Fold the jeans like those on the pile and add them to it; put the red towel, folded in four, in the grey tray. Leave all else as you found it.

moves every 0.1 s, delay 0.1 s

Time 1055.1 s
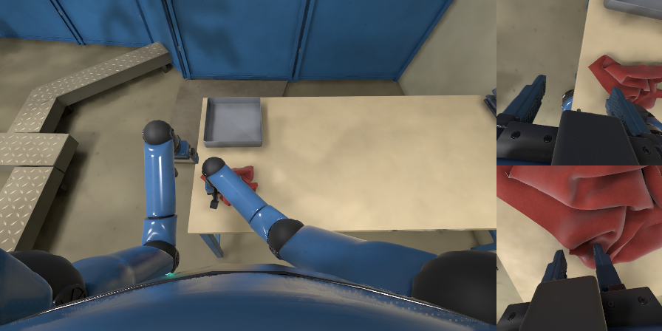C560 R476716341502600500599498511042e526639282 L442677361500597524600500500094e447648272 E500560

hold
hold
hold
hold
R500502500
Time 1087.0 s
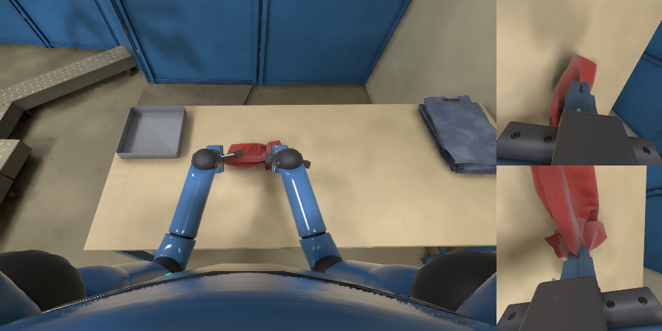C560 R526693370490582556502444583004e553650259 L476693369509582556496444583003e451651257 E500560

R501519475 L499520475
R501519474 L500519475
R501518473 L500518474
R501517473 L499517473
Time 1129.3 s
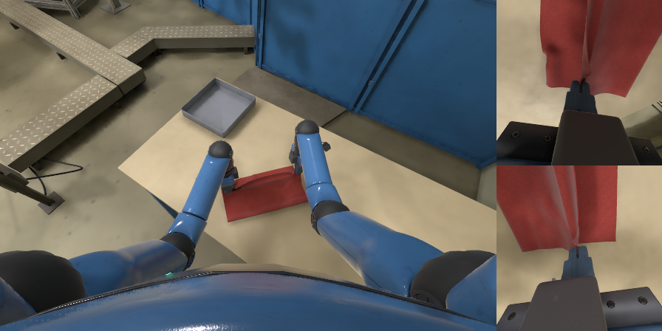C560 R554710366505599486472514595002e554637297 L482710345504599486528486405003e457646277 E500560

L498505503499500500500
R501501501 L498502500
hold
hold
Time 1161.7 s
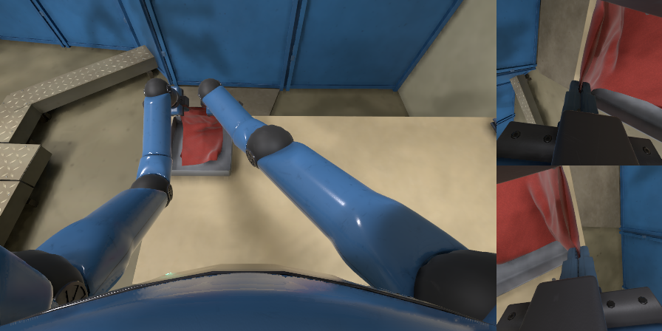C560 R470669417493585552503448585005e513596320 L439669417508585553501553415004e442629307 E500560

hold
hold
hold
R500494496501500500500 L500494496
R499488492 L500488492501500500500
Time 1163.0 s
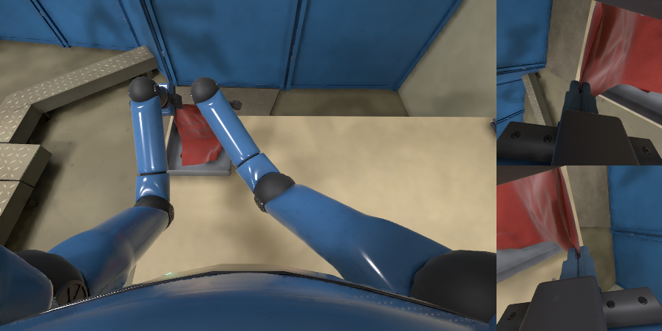C560 R470649401492580560504440580005e519624301 L439649401508580560502560420005e443639294 E500560

R500474475506500500500 L500474475506500500500
R499475474506501500500 L500475475506500499500
R499476474506501500500 L500476475506500499500
R499477474506500500500 L499476474506500499500
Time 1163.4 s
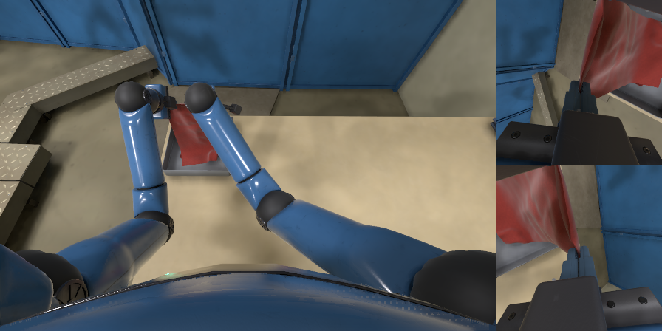C560 R469638390492574567504433574005e519630293 L438638390508574567502567426004e443643286 E500560

R500478473507500500500 L499478473506500499500
R500479473507501500500 L500480473507499500500
R499482474507501500500 L500482474507499500500
R499484476507500500500 L500484476507500500500
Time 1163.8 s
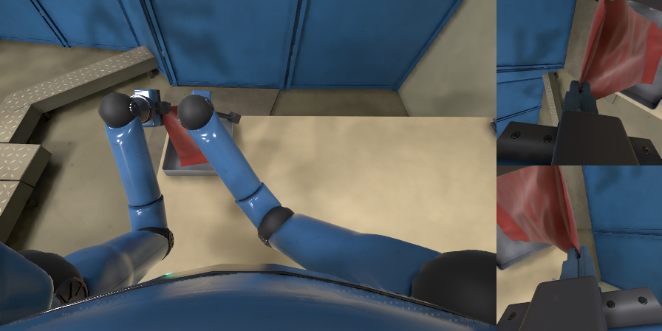C560 R469628378492566575505426567005e520635285 L438628378508567574503574433004e443646278 E500560

R500488480506500500500 L500488481506500500500
R500492485504500500500 L500492486504500500500
R500496493502500500500 L500496493
L500498498501500500500
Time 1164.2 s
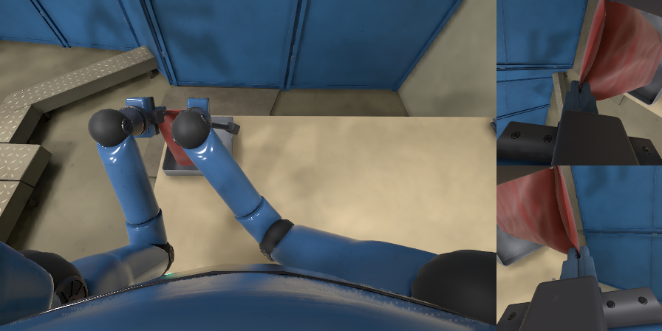C560 R469624370492561579505421561005e521637281 L438624371508561579503579438004e444648273 E500560

hold
hold
R500499499
R500495499e500495500 L500495500e500496500
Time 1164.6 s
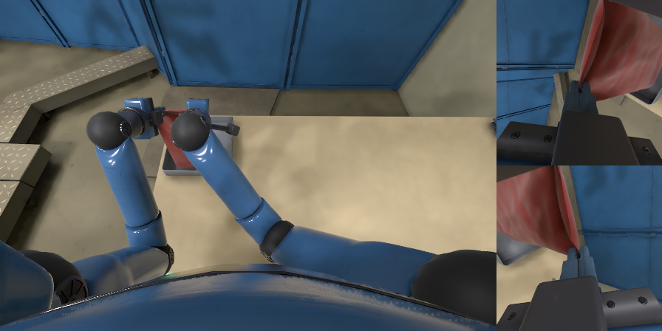C560 R469624370492560579505421561005e521637281 L438624370508561579503579439004e444648272 E500560

R500487499e500488500 L500487500e500488500
R500480500e499481500 L500480500e500481501
R500476500e499478501 L500476499e499479502
R500476500e498478501 L500476499e499479502
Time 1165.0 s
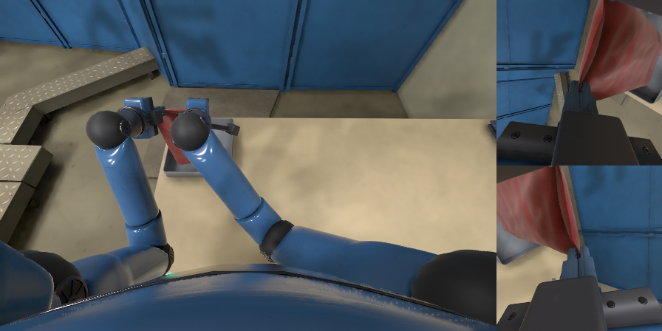C560 R469623370492560579505421561005e520637281 L438623370508561579503579439004e444648272 E500560

R500479499e500480500 L500479500e500480500
R500487499e502483498 L500486500e501482495
R500495500
hold
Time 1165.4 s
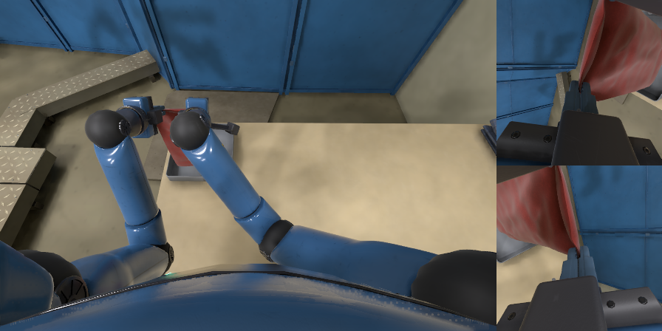C560 R469623370492560579505421561005e520637281 L438623370508561579503579439004e444648272 E500560

hold
hold
hold
hold
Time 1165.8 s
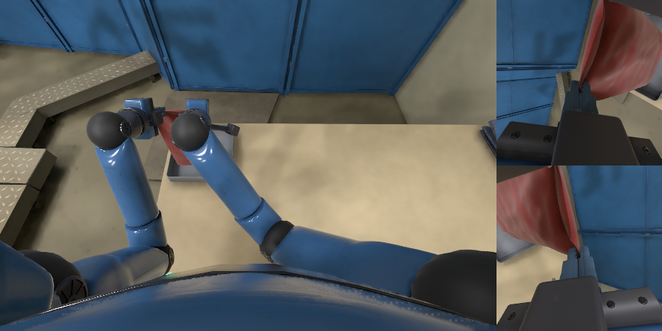C560 R469624370492560579505421561005e520637281 L438624370508561579503579439004e444648272 E500560

hold
hold
hold
hold
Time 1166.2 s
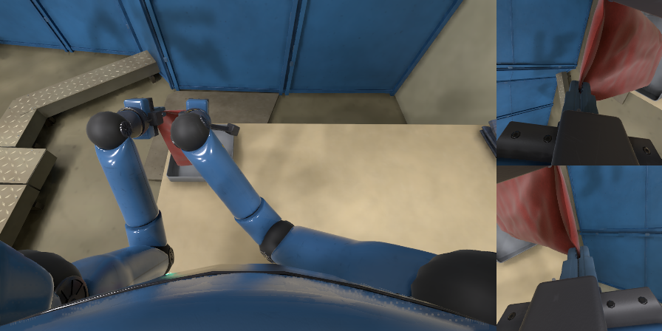C560 R469624370492560579505421561005e520637281 L438624370508561579503579439004e444648272 E500560

hold
hold
hold
hold
hold
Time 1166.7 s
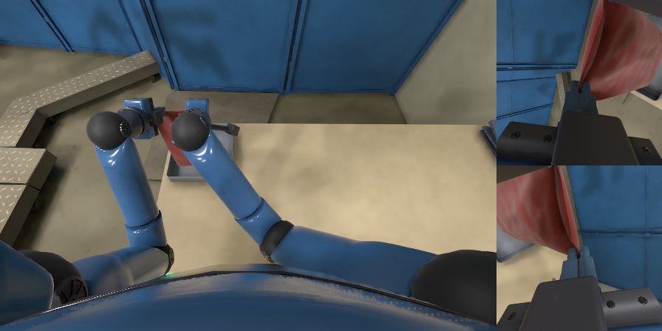C560 R469624370492560579505421561005e520637281 L438624370508561579503579439004e444648272 E500560

hold
R500499496501500500500 L501500497
R500499493 L501499493501500500500
R500499489501501500500 L500499489502500499500
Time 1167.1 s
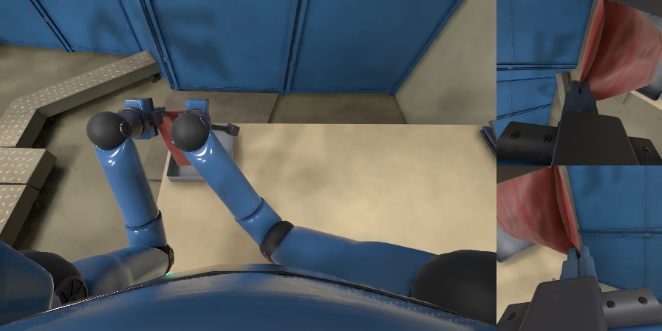C560 R469624369492560580505420560005e521637280 L438624370508561579503579439004e444648271 E500560

R501499487502501500500 L500499487502500499500
R500499485 L500499486502500500500
R500499485502500499500 L500499485502500500500
R500500486502500499500 L500499485502500500500
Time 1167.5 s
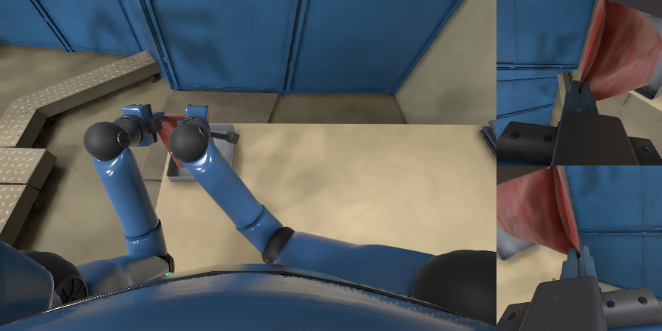C560 R469623364493558581505419559005e522639277 L438623365508558581504581441004e445649266 E500560

R500500486502500500500 L500499486502500500500
R500500486502500500500 L500500486502500500500
R501501487 L500501487502500500500
R500503488 L500503488
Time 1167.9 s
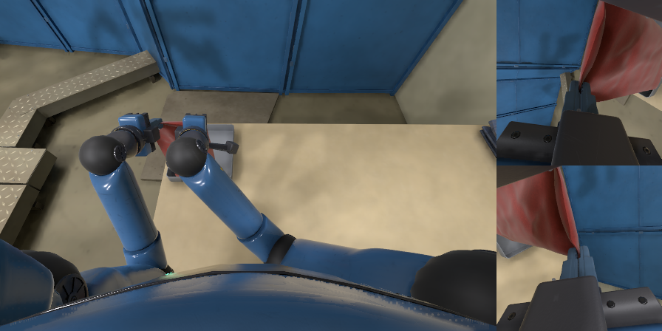C560 R469623358493556583505417556005e523641273 L438623358508556582504582443004e446650258 E500560

R500506490 L500506490
R500507492 L500507493
R500506494 L500506495
L500503497
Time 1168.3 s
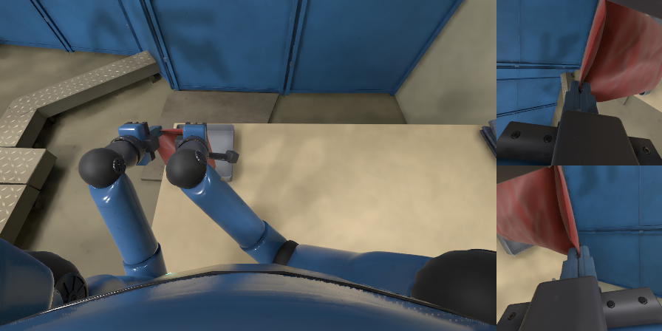C560 R469626353493556583504417556005e525643269 L438626354509555583504583444004e448651251 E500560

hold
R500500500 L500500500
hold
hold
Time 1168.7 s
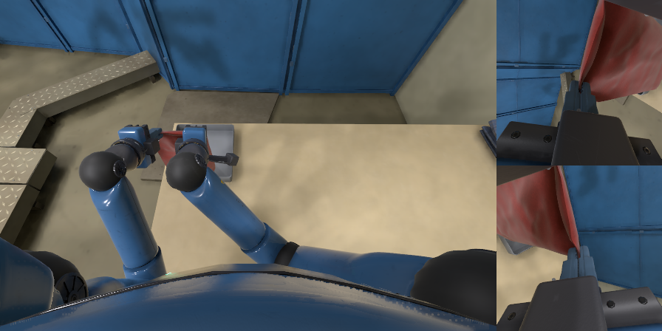C560 R469626353493556583505417556005e525643269 L438627353509555583504583444004e448651250 E500560

R500504500e500504500 L500504500e500504500
R500512500e500512500 L500512500e500512500
R500520500e501519499 L500520500e500519498
R500523500e501522499 L500523500e501521497
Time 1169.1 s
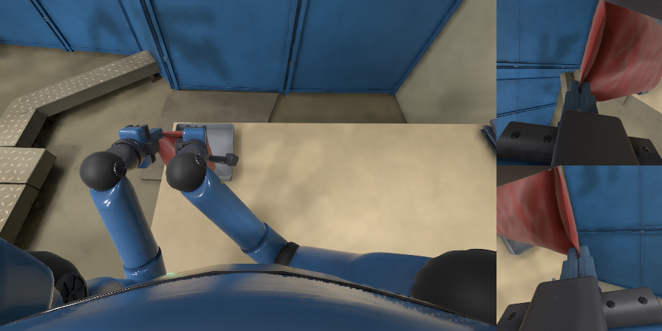C560 R469627353493556583505417556005e525643269 L438627353509555583504583444004e448651250 E500560

R500522500e501521499 L500521500e500521499
R500517500e498520501 L500516500e499520503
R500508500e498512501 L500508500e499513503
hold
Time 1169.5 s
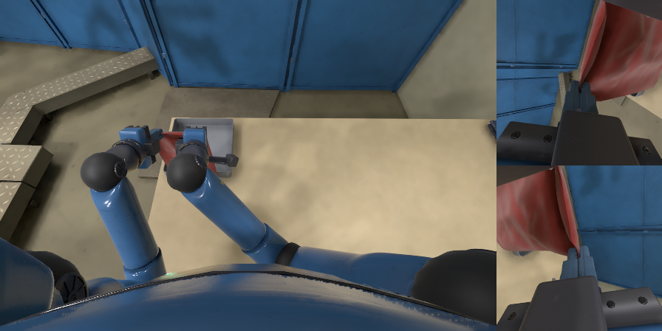C560 R469627353493556583504417556005e525643269 L438627353509555583504583444004e448651250 E500560

hold
hold
hold
hold
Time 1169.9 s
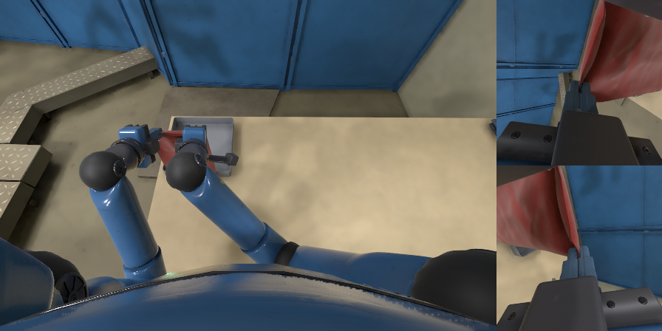C560 R469626353493556583505417556005e525643269 L438627353508555583504583444004e448651250 E500560

hold
hold
hold
hold
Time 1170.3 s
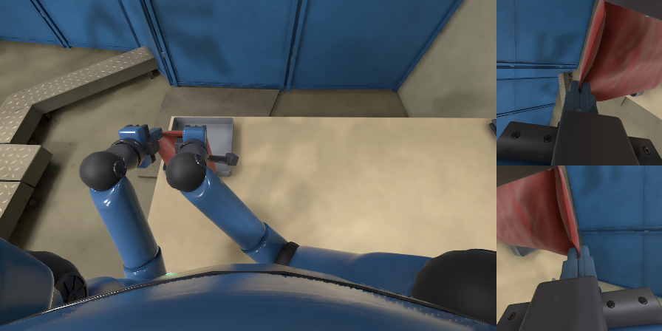C560 R469627353493556583504417556005e525643269 L438627353509555583504583444004e448651250 E500560

hold
R500501504 L500501504
R501502509499500500500 L500502509499500500500
R501503515498500500500 L500503515498500500500
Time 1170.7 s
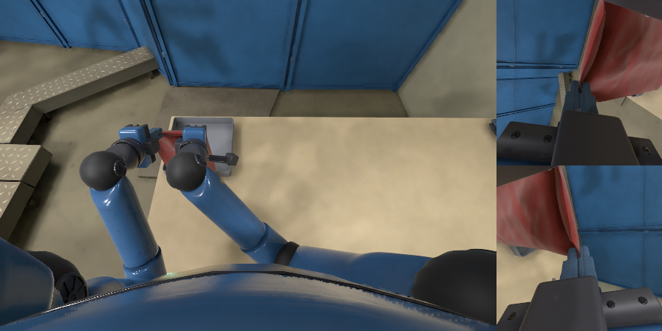C560 R469627354493556583504417556005e525643270 L438627355509556583504583444004e447651252 E500560

R500504518497500500500 L500505518497500500500
R500506521497500500500 L501506520497500500500
R500507521497500500500 L501507521496500500500
R500508520497500500500 L500508520496500500500
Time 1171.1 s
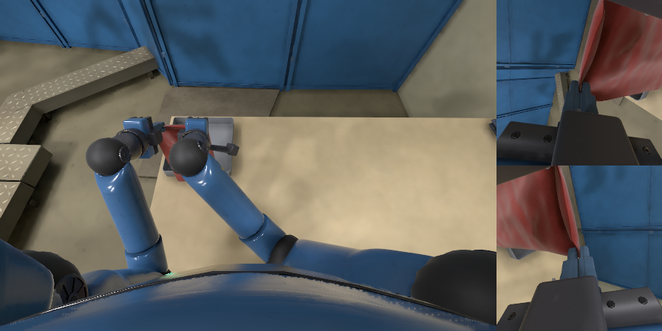C560 R469629361494559580505420559005e524641274 L438629361509559581504581441004e446650258 E500560

R501510519496499500500 L500509519497500500500
R501510519496499500500 L500510518497500500500
R500511518496500500500 L500511518496500501500
R500513517496500500500 L500512517495500501500
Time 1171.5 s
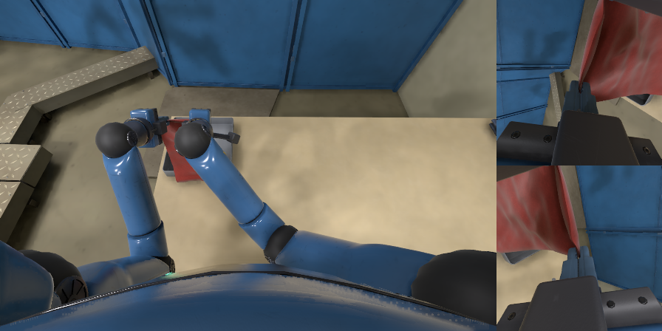C560 R469634371493564577504424564005e523638281 L438634371509564577504577436004e445649268 E500560

R500514516496500500500 L501514516495500500500
R501515516495500500500 L501516515495500500500
R500516515495500500500 L500517515496501501500
R501518514495500500500 L500518514496501501500
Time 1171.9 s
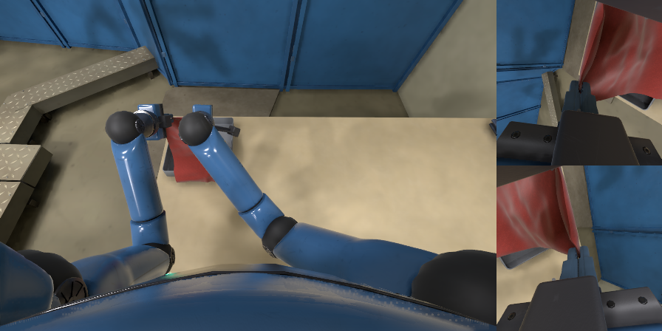C560 R469640378494569572504428570005e522636285 L439641378508570571503571430004e444647274 E500560

R500520513495500500500 L500519513495500500500
R500519512496499500500 L500519512495500500500
R501517510497499500500 L500517510496500500500
R500514507497500500500 L500514507
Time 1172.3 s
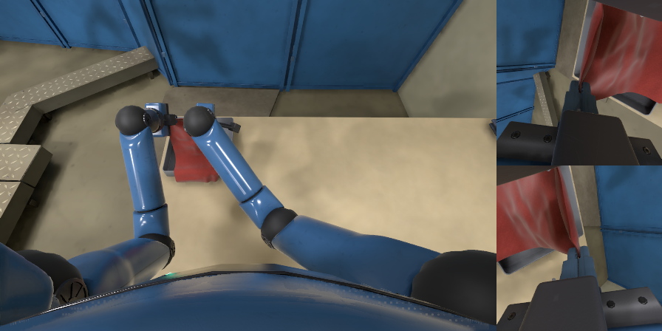C560 R469648383494574567503433574005e522635288 L438648384508574567502567426004e444646277 E500560

R500510505 L500510505498500500500
R500505502499500500500 L500506502
hold
hold
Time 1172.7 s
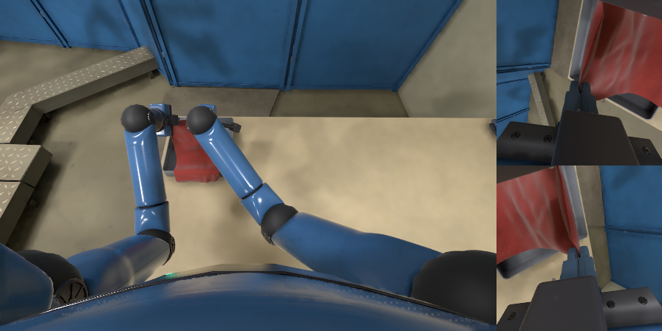C560 R469653386494576565503435576005e522634290 L438653386509576564502564424004e444646278 E500560

hold
hold
R500500500
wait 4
R500500500 L500500500
R500503502499500500500 L500503503
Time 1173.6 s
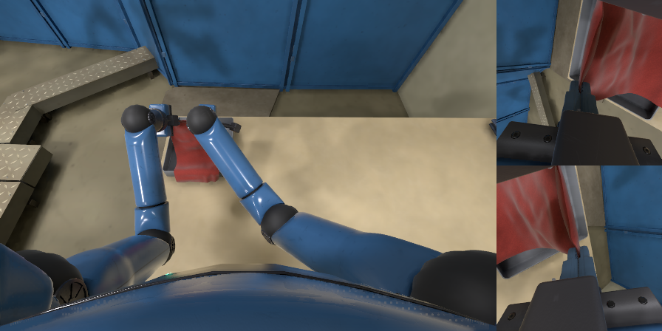C560 R469653386494576565503435576005e522634290 L438653386509576564502564424004e444646278 E500560

R500506505 L500506505
R500510508499500500500 L501509508499500501500
R500512510 L501512510
R501513512499500500500 L500513512499500500500
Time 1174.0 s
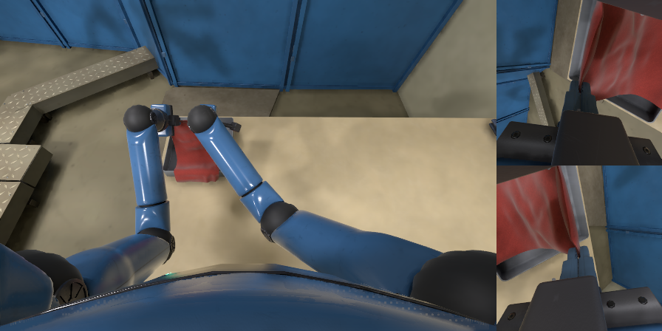C560 R469656388494577564503436577005e522633291 L439656388508577564502564423004e444645280 E500560

R501514514498500501500 L500513514498500500500
R500513515 L500512515
R500512515498499500500 L501512515499500500500
R500510515 L501511515499500500500
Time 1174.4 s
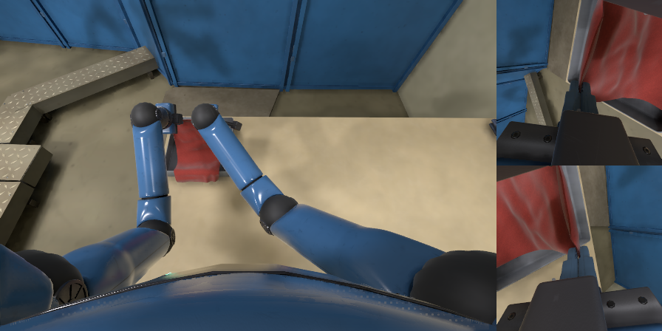C560 R469662394493578562504438578005e521630295 L438661394508578562502562422004e444644284 E500560

R501509515499500500500 L500509516498499500500
R501508516499500500500 L500507516
R500506517 L500506516
R500505517 L500506517
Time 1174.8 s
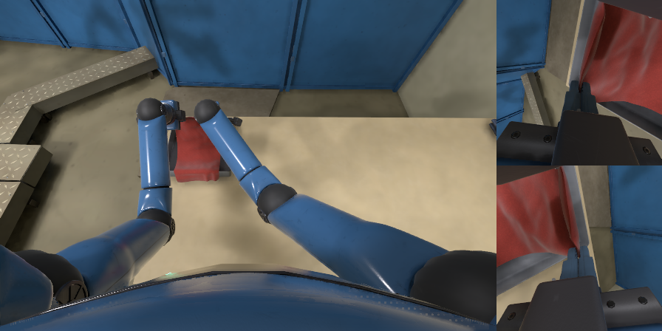C560 R470667402493579561503440580005e519624302 L439666402508579560502560420004e443640291 E500560

R500505518 L500505518
R500504519 L500504519
R500504519 L501504519501500500500
R501503518 L501503518
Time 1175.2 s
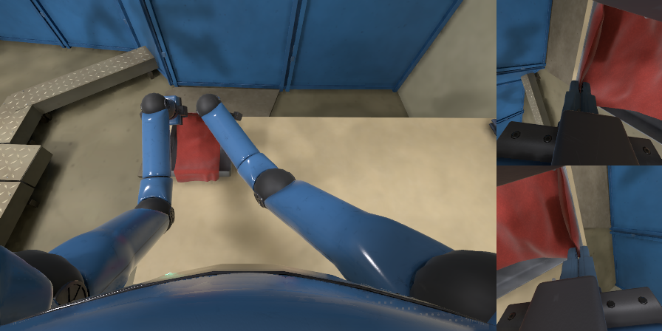C560 R469669410493579561503440580005e517616309 L439669411508579560502560420004e443636298 E500560

R501501516 L500501516
R500500513501500500500 L500500513
R500500509 L501500509
R500499505
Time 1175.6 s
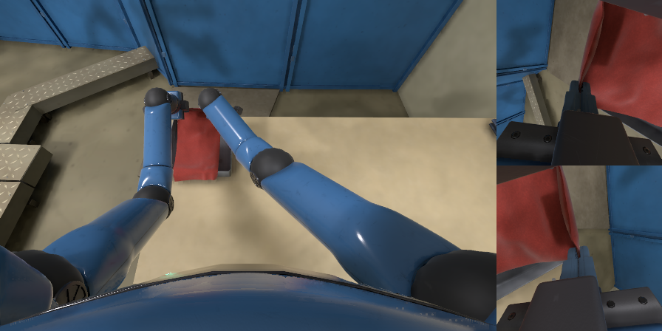C560 R470670416493579561503439579005e515608314 L439670417508579561502561421004e443633302 E500560

R500499501 L500499501
hold
hold
hold
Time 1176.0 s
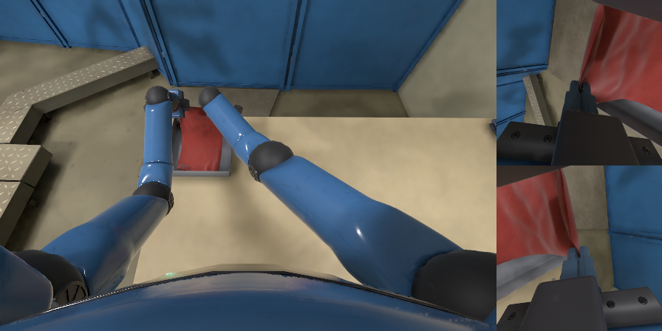C560 R470670418493579561503439579005e515606316 L439670418508579561502561421004e443632303 E500560

hold
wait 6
R500498500 L500498500
R500496501 L500497500
R500495501 L500495501
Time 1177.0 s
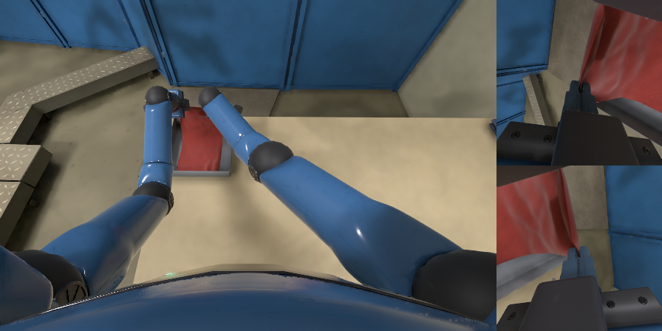C560 R470669418493579561503439579005e515606316 L439669418508579561502561421004e443632303 E500560

R500493501 L500493502501501500500
R500492501 L500492502
R500492502501501500500 L500492501501500500500
R500492502 L500491501
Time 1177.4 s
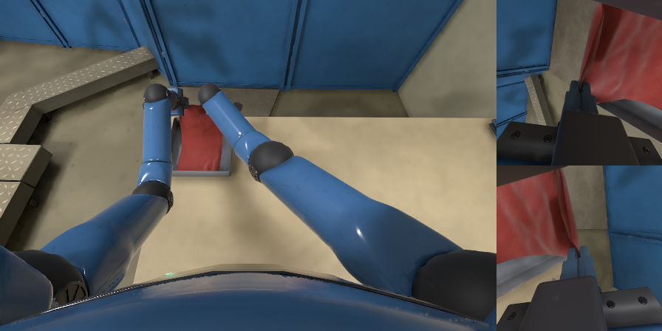C560 R470667418493579561503439579005e515606316 L439667419508578562502562421004e442632304 E500560

R500491502 L500492501
R500492501 L500492502
R500493501501500500500 L500493501501500500500
R500494501 L500495501
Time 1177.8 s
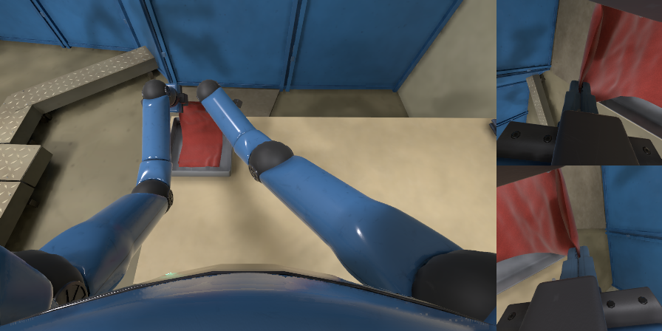C560 R470663419494578562504438578005e515606315 L439663420508578562502562422004e442631305 E500560

R500496501 L500496500
hold
R500499500 L500499500
hold
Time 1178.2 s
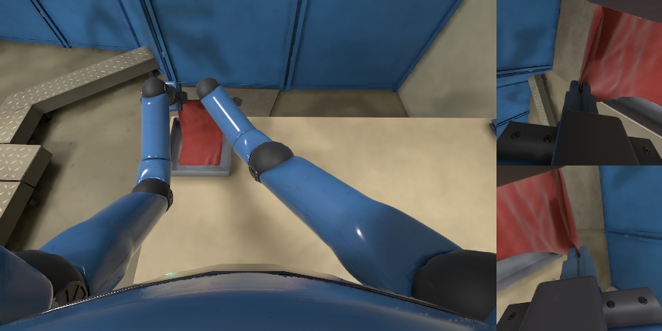C560 R470662420494578563504437578005e515606316 L439662420508577563502563422004e442631305 E500560

hold
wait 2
R501499499
hold
hold
